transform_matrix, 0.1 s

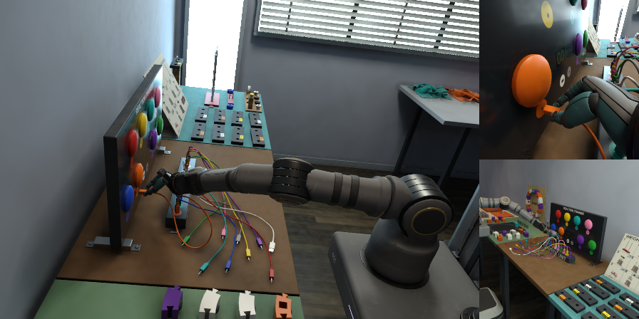R 678 -322 82, 76 6 -65, 8 -100 0, 0, tips 9 31 104, 13 48 106, 6 38 53. Base. Camera 477 619 734, -6 -88 -48, -99 1 12
matrix: 0.646 0.078 0.759 0.678 0.053 -0.997 0.058 -0.322 0.761 0.003 -0.648 0.082; gripper: 0.000; thumb: 0.009 0.031 0.104; index: 0.013 0.048 0.106; middle: 0.006 0.038 0.053
base: 0.000 0.000 0.000

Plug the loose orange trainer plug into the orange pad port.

matrix: 0.642 0.090 0.762 0.684 0.059 -0.996 0.069 -0.317 0.765 0.000 -0.644 0.081; thumb: 0.017 0.063 0.087; index: 0.020 0.015 0.086
